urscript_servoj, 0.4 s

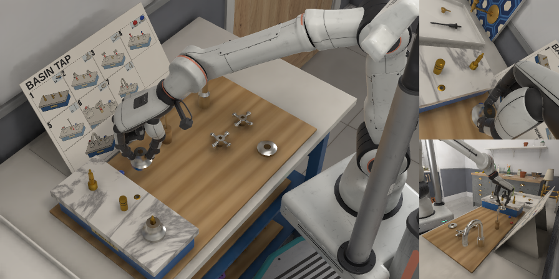R joints -46 5 115 6 29 -27, 424 444 120, 0 -1 -100, 56 83 -1, 11, tips 21 43 176, 22 87 178, 9 64 89, -14 60 80, -31 59 72. Torso joints 412. Camera -523 920 1352, 54 -39 -75, -58 -82 1
servoj([-0.8103, 0.0875, 2.0007, 0.1046, 0.5001, -0.4744])
rq_move(234)
set_thumb([0.021, 0.043, 0.176])
set_index([0.022, 0.087, 0.178])
set_middle([0.009, 0.064, 0.089])
set_ring([-0.014, 0.060, 0.080])
set_little([-0.031, 0.059, 0.072])
set_torso([0.412])

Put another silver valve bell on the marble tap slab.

servoj([-0.8157, 0.2072, 1.6795, 0.2369, 0.8608, -0.9994])
rq_move(255)
set_thumb([0.023, 0.057, 0.172])
set_index([0.024, 0.074, 0.174])
set_middle([0.009, 0.063, 0.089])
set_ring([-0.014, 0.061, 0.079])
set_little([-0.030, 0.059, 0.072])
